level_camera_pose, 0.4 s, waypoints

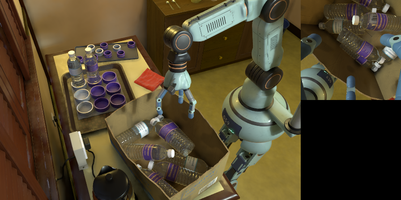R 99 740 656, 4 95 -31, -68 26 68, 106, tips 0 -61 147, 53 31 147, -53 31 147. Base. Camera 1021, 0 73 69, 100 0 0
R525685414504595469432526568106t500500500i500500500m500500500 B500500500

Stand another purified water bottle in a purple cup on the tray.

R523689418504598481469520593107t500501500m501499500
